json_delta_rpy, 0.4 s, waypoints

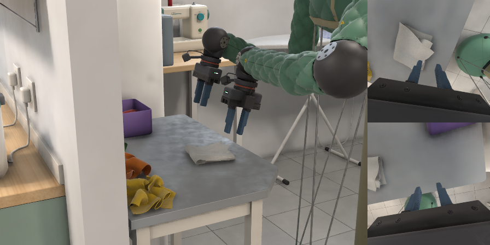R 505 -203 102, 27 5 -96, 17 -99 0, 39. L 476 38 71, 26 4 -96, -95 -17 -26, 34. Base. Camera 1019 1442 560, -25 -92 -30, -96 27 -2

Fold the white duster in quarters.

{"right": {"position": {"x": 0.3, "y": -0.1, "z": -0.3}}, "left": {"position": {"x": 51.9, "y": 2.3, "z": -4.4}, "rotation": {"roll": -1.2, "pitch": 6.9, "yaw": 3.7}, "grip": 0.34}, "base": {"forward": 0.0, "left": -0.1, "turn_left": 0.0}}
